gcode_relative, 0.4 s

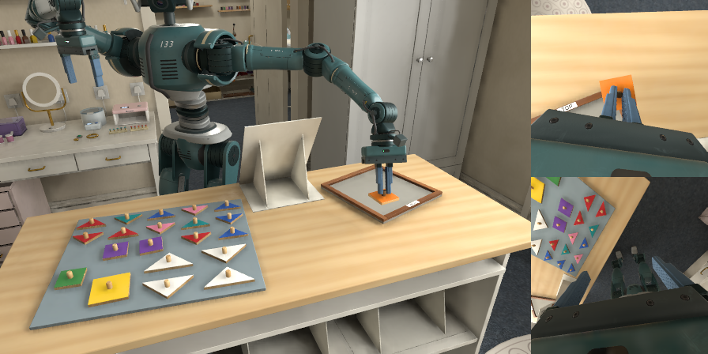R 416 18 405, 0 0 -100, 0 -100 0, 110. L 135 814 110, 32 20 -92, 50 -87 -2, 10. Base. Camera 1074 1006 613, -76 -47 -45, -51 86 -4

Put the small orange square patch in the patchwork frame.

T2 G91 G1 X-53.6 Y-6.6 Z-27.0 A0.0 B-0.2 C8.2 S0.0
